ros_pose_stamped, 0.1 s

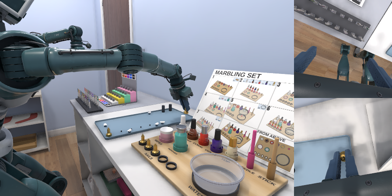R 695 -346 71, 43 -7 -90, -17 -98 0, 11. L 393 223 262, 0 0 -100, 0 -100 0, 110. Base. Camera -37 -863 335, 65 72 -23, 74 -67 -1
right_pose: {position: {x: 0.6949, y: -0.3457, z: 0.0708}, orientation: {x: 0.971, y: -0.086, z: 0.222, w: 0.017}}
right_gripper: {position: 0.0109}
left_pose: {position: {x: 0.3933, y: 0.2234, z: 0.2625}, orientation: {x: 1.000, y: 0.000, z: 0.000, w: 0.000}}
left_gripper: {position: 0.1100}
base: {forward: 0.0000, left: 0.0000, turn_left: 0.000}

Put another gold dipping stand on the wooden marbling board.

right_pose: {position: {x: 0.6562, y: -0.3647, z: 0.1058}, orientation: {x: 0.970, y: -0.098, z: 0.221, w: 0.020}}
right_gripper: {position: 0.0000}
left_pose: {position: {x: 0.3929, y: 0.2233, z: 0.2628}, orientation: {x: 1.000, y: 0.001, z: 0.000, w: 0.000}}
base: {forward: -0.0002, left: -0.0002, turn_left: 0.000}
